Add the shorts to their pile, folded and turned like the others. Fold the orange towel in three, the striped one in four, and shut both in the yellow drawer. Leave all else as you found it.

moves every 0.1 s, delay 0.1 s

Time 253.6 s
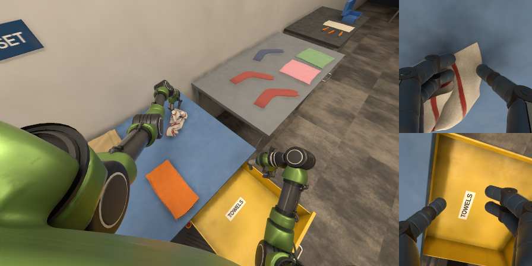C554 R571671319501600504591501458050t500466645i512533646m488533646e560653236 L458691440500600500559500581027t500522645i512479647m488479647e451614341 E520555

hold
hold
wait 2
L500499497
hold
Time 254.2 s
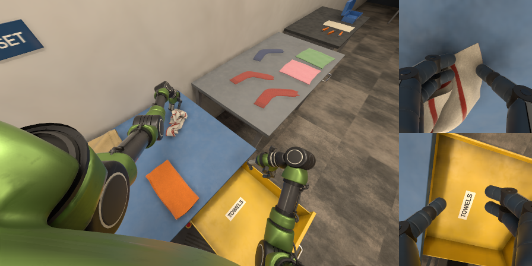C554 R571671319501600504591501458050t500466645i512533646m488533646e560653236 L458691439500600501558499581026t500522645i512479647m488479647e451614340 E520555

hold
L500498498
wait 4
L500500498
L500501498
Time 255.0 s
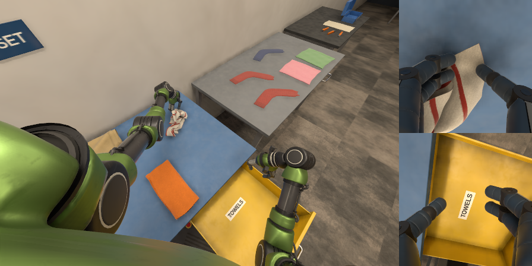C554 R571671319501600504591501458050t500466645i512533646m488533646e560653236 L458692439500600501558499581026t500522645i512479647m488479647e451615340 E520555

L500502498
L500503499
L501503499
L501504498
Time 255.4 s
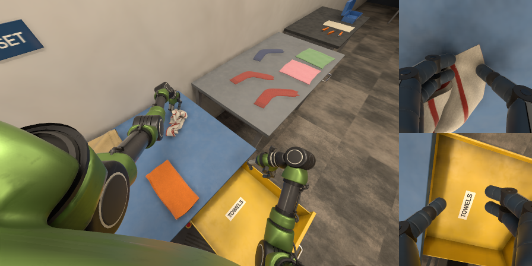C554 R571671319501600504591501458050t500466645i512533646m488533646e560653236 L458692439500600501558499582026t500522645i512479647m488479647e451614341 E520555

hold
L500503497
Li500499500
hold
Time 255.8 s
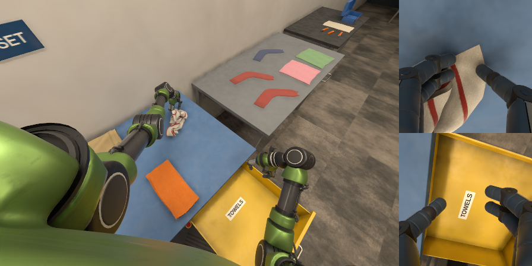C555 R569673317501600505590501457050t500466645i512533646m488533646e558655234 L458694438500600501559499581026t500522645i512479647m488479646e449615340 E520555

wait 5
Lm500500501
hold
hold
Lt500496499i500502499m500503499
Lt500487495i500509497m500510497
Lt500480492i500516495m500516495
Lt500482492i500515495m500515495
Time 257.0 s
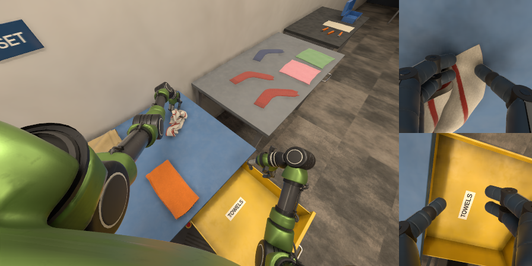C554 R571671320500600504591501458050t500466645i512533646m488533646e560653236 L458693440500600501558499581014t500515643i512484645m488484645e450614341 E520555

Lt500491497i500509498m500508498
L501500498500500500500t500516507i500489504m500487505
L500498498t500520508i500486505m500484505
Lt500520507i500484505m500482505
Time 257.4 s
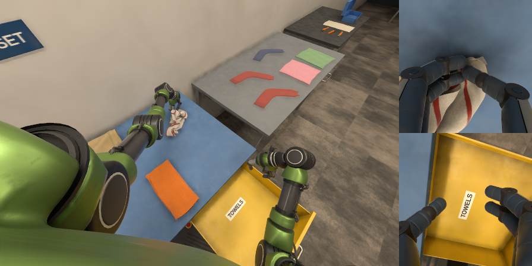C554 R571671319501600504591501458050t500466645i512533646m488533646e560653236 L458693439500600501558499581004t500511642i512490644m488490644e451613341 E520555

Lt500509503i500487504m500485504
Lm500489503
Li500492502
hold
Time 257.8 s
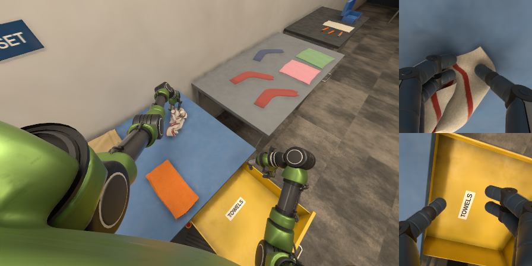C554 R571671320500600504591501458050t500466645i512533646m488533646e560653237 L458692440500600501558499581025t500521646i512479647m488479647e450613342 E520555

Li500494501
Lt500503500m500494502
Lt500498499i500501500m500499500
Lt500487495i500510497m500510497
Lt500477491i500518494m500518494
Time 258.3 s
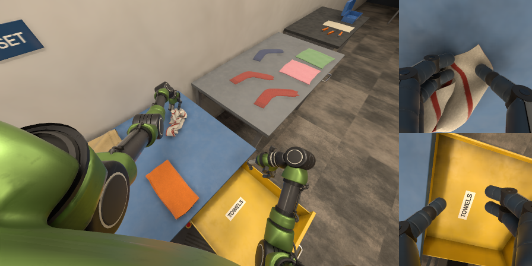C554 R571671320500600505591501458050t500466645i512533646m488533646e560653236 L458692440500600501558500581022t500518645i512480647m488479646e450613342 E520555

Lt500472485i500523490m500523490
Lt500479488i500519492m500519492
Lt500488494i500512496m500512496
L501499498t500494499i500507499m500506499
